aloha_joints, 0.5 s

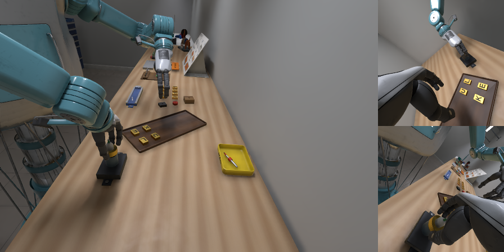R joints 102 8 -136 77 -15 40 82, 425 -4 75, 0 1 -100, -44 90 1, 46, tips 15 16 124, 22 77 126, 4 77 125. L joints 36 60 -31 119 74 -69 -7, 428 244 170, 0 0 -100, -66 76 0, 59, tips 15 -10 124, 21 -84 126, 4 -84 125. Torso joints 386. Base. Camera 776 -279 423, -33 78 -53, 89 45 9
[0.620, 1.050, -0.535, 2.079, 1.295, -1.199, -0.128, 0.62, 0.015, -0.010, 0.124, 0.021, -0.084, 0.126, 0.004, -0.084, 0.125, 1.774, 0.138, -2.379, 1.352, -0.254, 0.694, 1.434, 0.48, 0.015, 0.016, 0.124, 0.022, 0.077, 0.126, 0.004, 0.077, 0.125, 0.386, 0.000, 0.000, 0.000]

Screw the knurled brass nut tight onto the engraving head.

[0.618, 1.049, -0.536, 2.080, 1.293, -1.198, -0.128, 0.62, 0.015, -0.009, 0.124, 0.021, -0.084, 0.126, 0.004, -0.084, 0.125, 1.488, -0.122, -2.004, 0.726, -0.850, 1.590, 0.850, 0.36, 0.015, 0.022, 0.124, 0.021, 0.071, 0.126, 0.005, 0.072, 0.125, 0.387, 0.000, 0.000, 0.000]
